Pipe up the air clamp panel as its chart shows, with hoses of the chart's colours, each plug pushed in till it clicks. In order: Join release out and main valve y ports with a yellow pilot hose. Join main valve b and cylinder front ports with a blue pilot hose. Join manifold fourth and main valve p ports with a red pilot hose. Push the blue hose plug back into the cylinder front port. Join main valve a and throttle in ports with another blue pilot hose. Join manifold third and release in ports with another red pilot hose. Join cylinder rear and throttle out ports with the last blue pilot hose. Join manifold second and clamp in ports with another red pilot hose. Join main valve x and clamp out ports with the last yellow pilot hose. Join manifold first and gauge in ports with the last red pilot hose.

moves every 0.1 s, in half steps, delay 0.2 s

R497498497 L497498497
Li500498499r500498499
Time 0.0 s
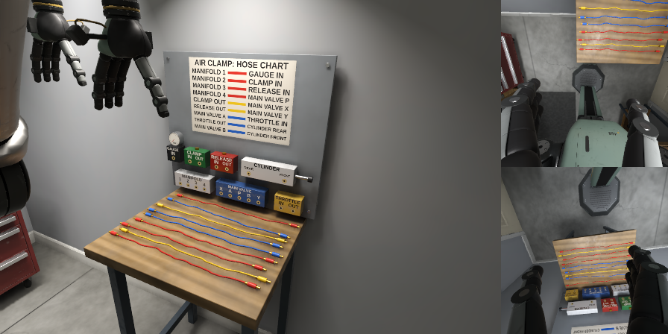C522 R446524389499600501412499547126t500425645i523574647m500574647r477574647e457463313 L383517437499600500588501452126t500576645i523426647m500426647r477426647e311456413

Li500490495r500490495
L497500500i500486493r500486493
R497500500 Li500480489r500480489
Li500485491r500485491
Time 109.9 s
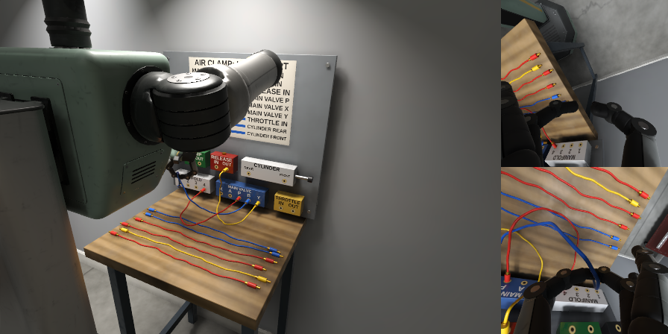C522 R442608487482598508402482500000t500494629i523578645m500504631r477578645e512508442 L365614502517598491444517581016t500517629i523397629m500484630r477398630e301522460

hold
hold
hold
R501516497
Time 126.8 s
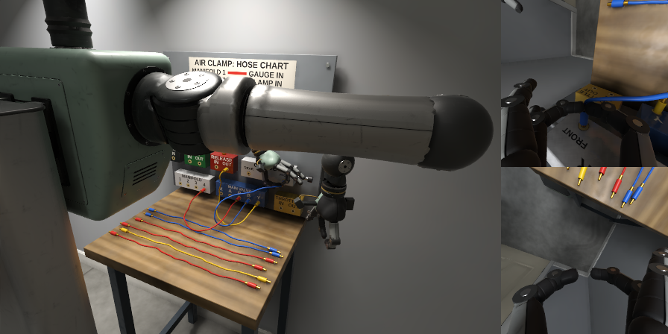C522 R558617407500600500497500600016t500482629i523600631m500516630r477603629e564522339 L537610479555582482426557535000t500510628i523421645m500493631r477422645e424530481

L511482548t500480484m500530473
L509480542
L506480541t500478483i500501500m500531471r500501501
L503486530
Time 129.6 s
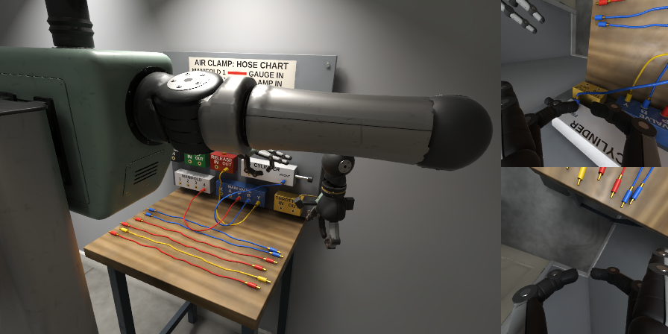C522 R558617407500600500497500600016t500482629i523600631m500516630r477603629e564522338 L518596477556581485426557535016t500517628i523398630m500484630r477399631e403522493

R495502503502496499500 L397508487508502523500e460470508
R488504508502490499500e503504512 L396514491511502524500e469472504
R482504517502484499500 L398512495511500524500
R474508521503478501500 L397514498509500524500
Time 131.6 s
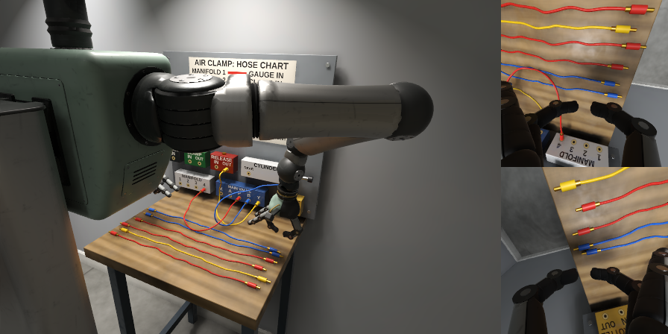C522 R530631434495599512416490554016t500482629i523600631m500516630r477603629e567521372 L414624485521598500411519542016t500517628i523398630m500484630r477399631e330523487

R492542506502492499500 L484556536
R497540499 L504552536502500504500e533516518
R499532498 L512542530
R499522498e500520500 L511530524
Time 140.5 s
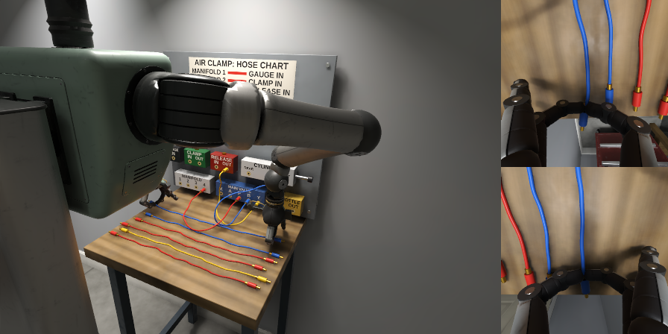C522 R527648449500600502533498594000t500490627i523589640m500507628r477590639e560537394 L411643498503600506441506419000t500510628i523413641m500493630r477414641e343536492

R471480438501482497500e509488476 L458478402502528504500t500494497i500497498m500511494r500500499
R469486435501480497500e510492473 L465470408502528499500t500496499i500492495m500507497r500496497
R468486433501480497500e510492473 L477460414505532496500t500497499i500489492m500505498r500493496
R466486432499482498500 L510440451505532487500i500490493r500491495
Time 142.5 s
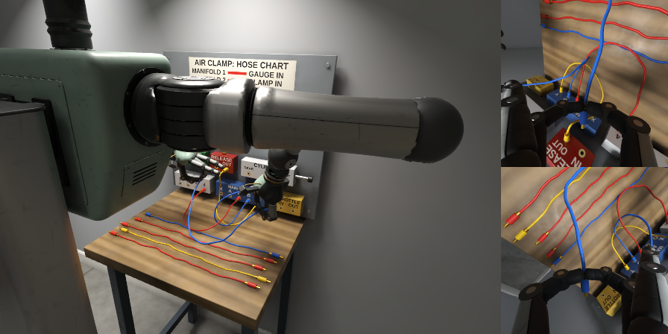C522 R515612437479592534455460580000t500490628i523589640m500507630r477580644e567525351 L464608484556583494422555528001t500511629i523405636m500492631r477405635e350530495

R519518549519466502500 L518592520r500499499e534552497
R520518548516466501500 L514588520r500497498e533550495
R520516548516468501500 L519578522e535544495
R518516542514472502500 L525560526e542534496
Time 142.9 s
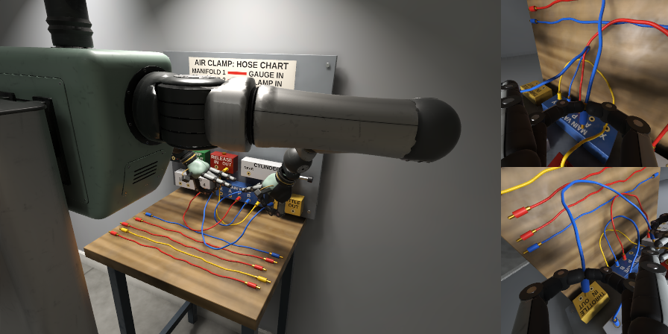C522 R520615448468586539438450561000t500491629i523589640m500507631r477578645e567525354 L473625489558581491426557535001t500511629i523402633m500492631r477404635e360538496

R514514535512476503500 L528540527e540522496
R510508526511482499500 L526526523e539516497
R506504517508488498500 L522520518r500499499e536516496
R501500506 L511508510e521508497
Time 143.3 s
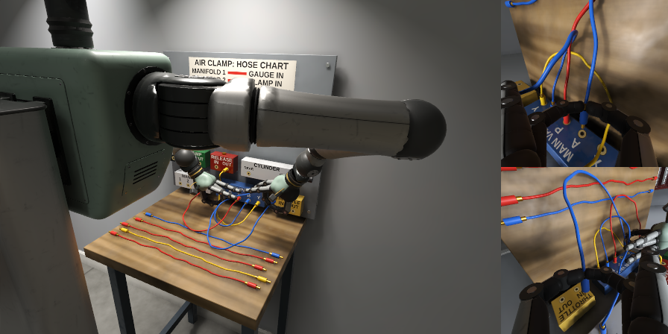C522 R524619457458582540428443541000t500491629i523589640m500507631r477578645e567527361 L479639495558581491426557535001t500511629i523401633m500492631r477402633e368546495

Lr500499499e511502499
R496498497500500500500 Li500501500r500499499
R497498499
hold
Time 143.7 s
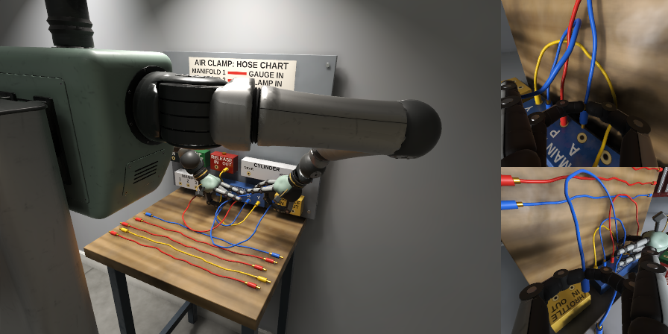C522 R525620460456580540426442534000t500491629i523589640m500507631r477578645e567527363 L483641498558581492426557535001t500511629i523401633m500492631r477404635e373547495

Li500503502
hold
hold
hold
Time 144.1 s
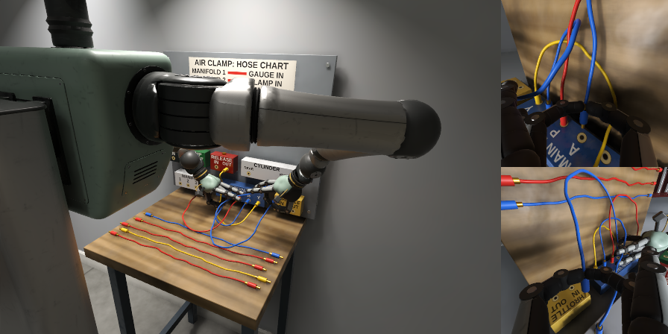C522 R525620460456580540426442534000t500491629i523589640m500507631r477578645e567527364 L482641498558581492426557535001t500511629i523403633m500492631r477405636e373547495

hold
R495498498
L496498500
hold
hold
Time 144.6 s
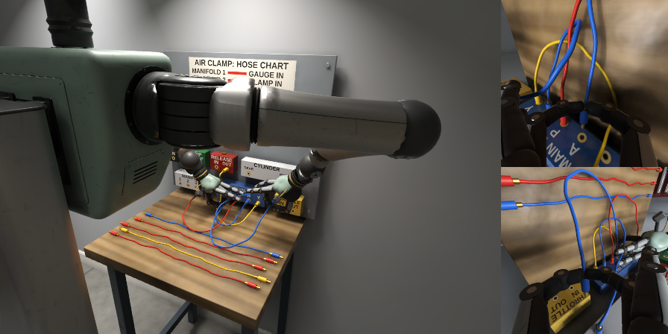C522 R525620460456580540426442534000t500491629i523589640m500507631r477578645e567527364 L482641498558581492426557535001t500511629i523405635m500492631r477405636e373547495

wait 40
L500496504
L502494513
L501490517
L501490517
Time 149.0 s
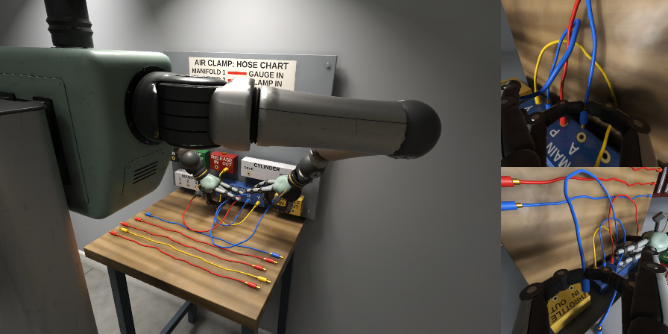C522 R525620460456580540426442534000t500491629i523589640m500507631r477578645e567527363 L482641498558581492426557534001t500511629i523405635m500492631r477405636e373547495

L503494516
L507498514i500499500
L508502512r500496497
L508502512i500499499
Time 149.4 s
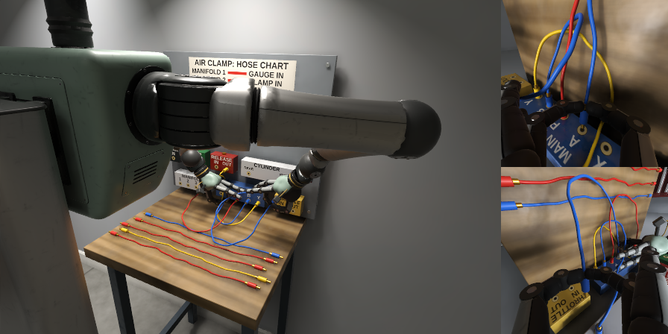C522 R525620460456580540426442534000t500491629i523589640m500507631r477578645e567527363 L483640501559581492426557535001t500511629i523406635m500492631r477405636e374547495

L505496515i500499499
L501492517r500498498
L500488520t500496498i500499499m500507496
L501484522t500495497
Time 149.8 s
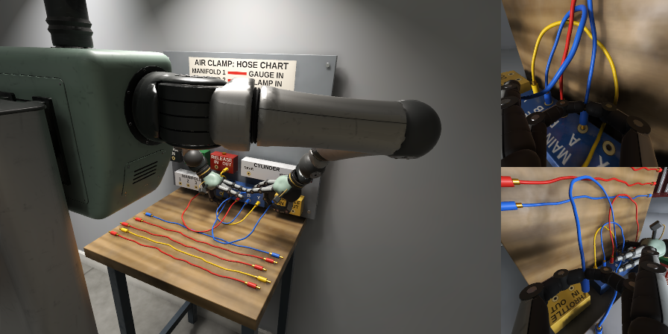C522 R525620460456580540426442534000t500491629i523589640m500507631r477578645e567527364 L485641504559581492426557535001t500511629i523404635m500492631r477402633e376547495

L503484525t500496498i500501501m500506497
L505484529
L510484535m500507496
L514482540t500495497m500508495
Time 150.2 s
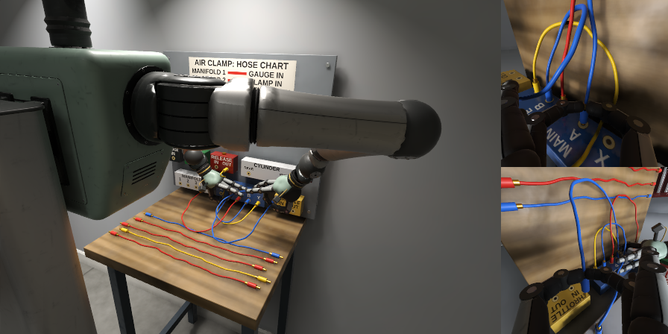C522 R525620459456580540426442534000t500491629i523589640m500507631r477578645e567527364 L484640505558581491426557535001t500511629i523404634m500492631r477405635e376546495

L513482542
L512482541t500494496m500509494r500497498
L511480541t500493496i500501500m500510493
L510478540
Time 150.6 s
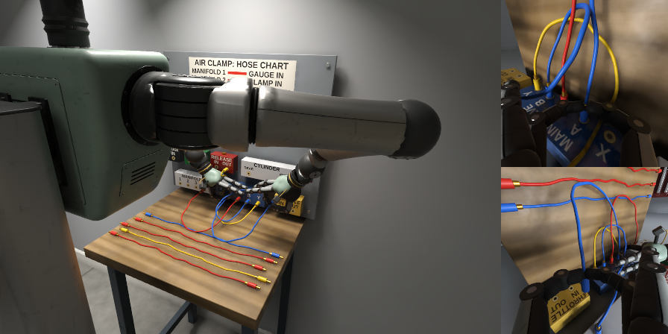C522 R524620459456580540426442534000t500491629i523589640m500507631r477578645e567527364 L485639506557581490426557535001t500511629i523404635m500492631r477405635e378546495

L507484528t500492495i500502501m500512492r500500499
L503492516
L498494505t500491494i500502501m500513491r500502502e495494503
L495496498i500502501m500514491r500504503e495494503
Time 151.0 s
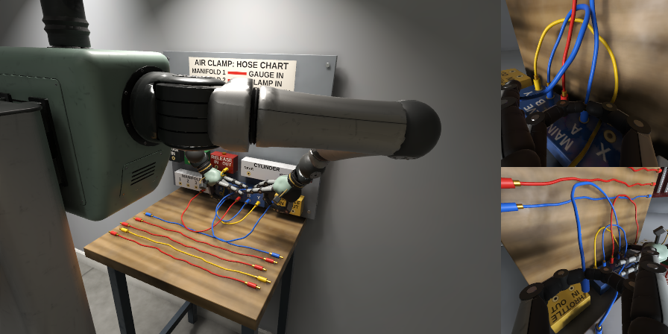C522 R525620459456580540426442534000t500491629i523589640m500507631r477578645e567527364 L485639506557581490425557534001t500512630i523406636m500493631r477403634e377546495

L495498498e498498501
Lt500490494i500501501m500515490r500501500
Lt500489493m500516489
Li500502502m500517489
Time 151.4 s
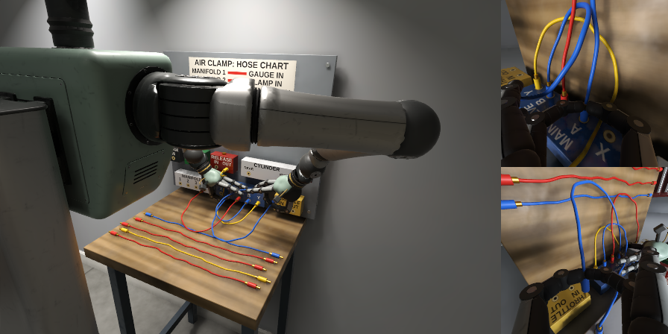C522 R525620460456580540426442534000t500491629i523589640m500507631r477578645e567527364 L485639506558581492426557534001t500511629i523408637m500492631r477408638e376545496

Lt500488492m500518487r500495496
Li500503502m500519487
Lt500487491i500504503m500519486r500497498
Li500506503m500520485r500498499
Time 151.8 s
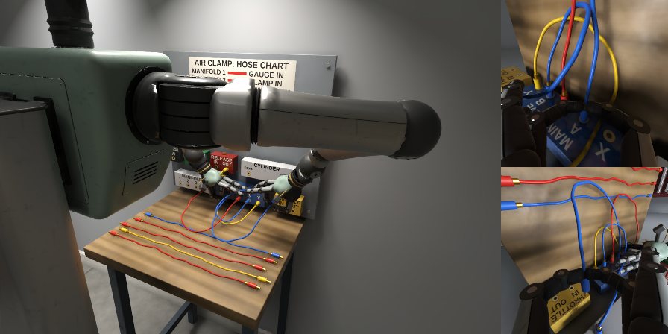C522 R525620460456580540426442534000t500491629i523589640m500507631r477578645e567527363 L485639506558581492426557535001t500511630i523409638m500492631r477410639e376545496

Lm500520486r500497498
Lt500497498i500498499m500509495r500496497
L497498499t500515506i500489493m500486506r500492494
Lt500527508i500487491m500470508r500492493
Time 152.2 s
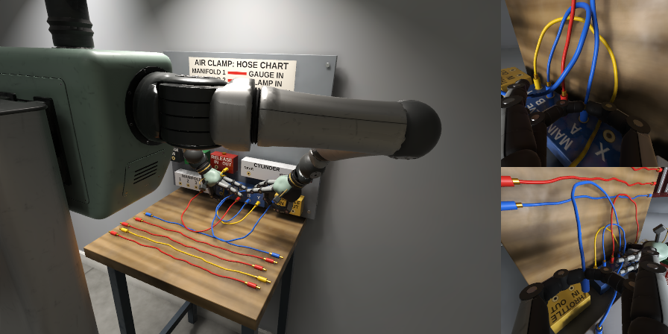C522 R525620460456580540426442534000t500491629i523589640m500507631r477578645e567527363 L485639506558581492426557535001t500511630i523415641m500492631r477408638e376545495

L497498499t500530508i500487490m500466508r500492493
Lt500524504m500478504r500492492
Lt500518501m500492501
Lm500499500r500493493
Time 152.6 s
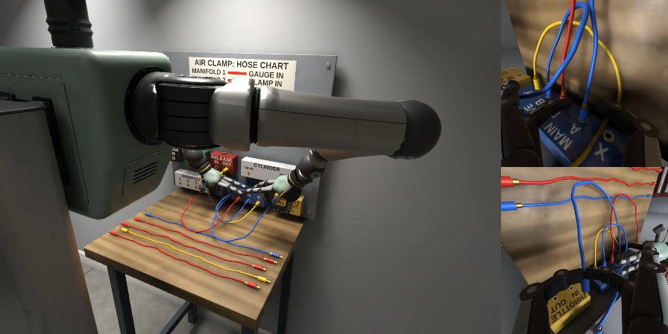C522 R525620460456580540426442534000t500491629i523589640m500507631r477578645e567527363 L484639506558581492426557535044t500530637i523402633m500469639r477402634e376545495

L496496500t500507499r500492492
L490488498t500503498r500492492
L483480497t500499498r500493492
L479474492501496502500t500497498r500495494
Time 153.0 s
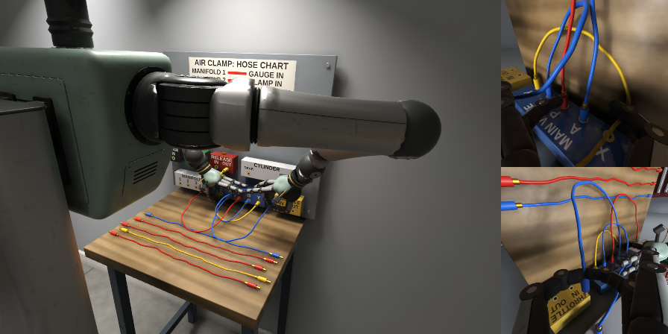C522 R525620460456580540426442534000t500491629i523589640m500507631r477578645e567527363 L484639506558581492426557535068t500547638i523398629m500461640r477398630e375545495

L474474488501492506500t500496499r500497495
L470474474502484514500t500496500
R497498499 L466472465504476522500t500496502r500497495
R498504501 L467472458506472526500r500497495
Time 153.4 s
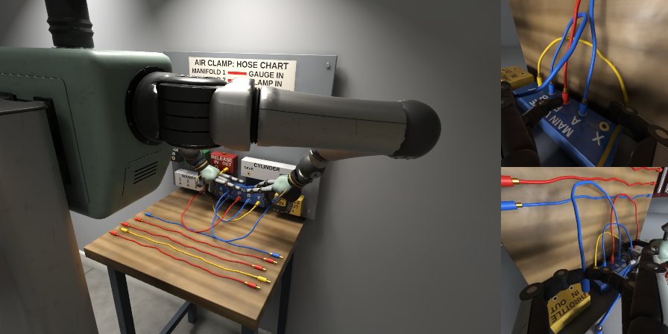C522 R525620460456580540426442534000t500491629i523589640m500507631r477578645e567527363 L480635505557582493423555532066t500545636i523398629m500461640r477395627e371543496

R499510503 L465472454505470529500r500496494e529468506
R499518507 L462466447503466530500r500495493e545460506
R499524512 L456458439502462532500r500494492e555462503
R498530514 L450448437499458531500r500493491e555464500
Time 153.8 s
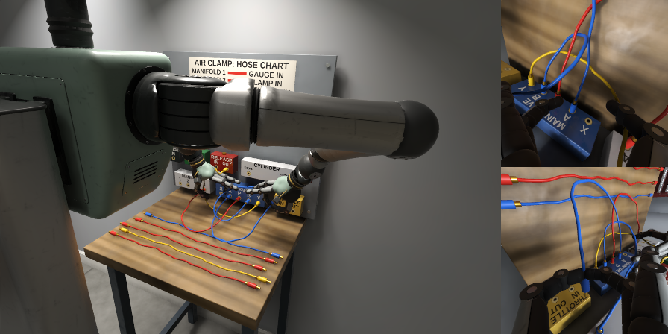C522 R525621460456580540426442535000t500491629i523589640m500507631r477578645e567528364 L473630499541591504410540516063t500541638i523398629m500461640r477397628e372537497

R499536516 L445444440497456530500r500497496e559444499
R499538521 L439444440494456529500r500500501
R499538522 L430448445491462528500r500501501e543408493
R502530523499500498500 L414462459492486521500r500502502e505418496
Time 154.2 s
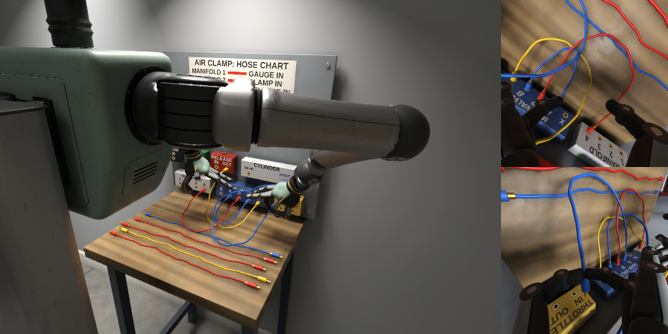C522 R525628464456580540426442534000t500491629i523589640m500507631r477578645e567531370 L463620486518598511403519487062t500541638i523398629m500461640r477394626e382527498

R503524521 L399476473496510515500r500502502
R503520521 L388494488496532506500
R503518521 L385506504497548499500
R508514521 L387510509496554497500
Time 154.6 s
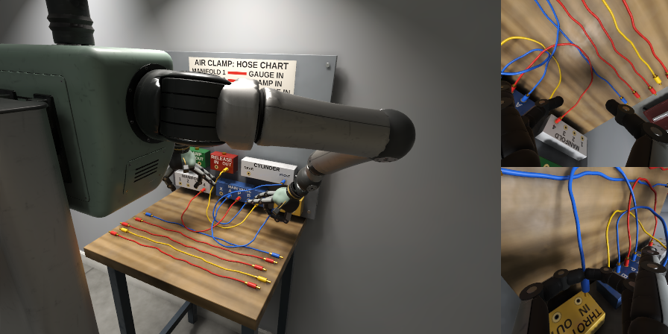C522 R526635469456581539426443534000t500491629i523589640m500507631r477578645e565533377 L445612476501600509403503475062t500541638i523398629m500461640r477396628e381513498

R508514521 L391510507496554497500
R509514518 L398510508498552496500e363506467
R508512516 L406510507498550496500
R506508513 L427506504498540496500
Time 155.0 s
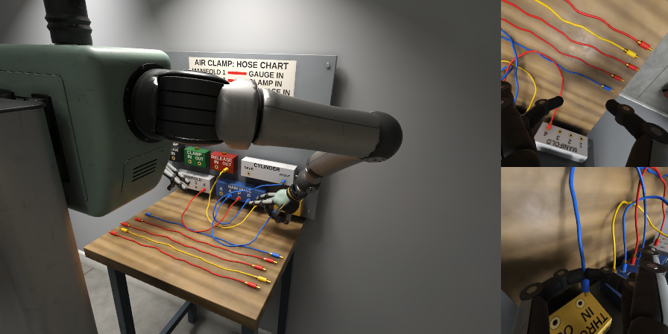C522 R528640473456581539425443534000t500491629i523589640m500507631r477578645e564536382 L421614478505600506401505512062t500541638i523398629m500461640r477397629e353515496

R505504511 L450504502499526498500
R503504505 L476502500500514500500
hold
hold
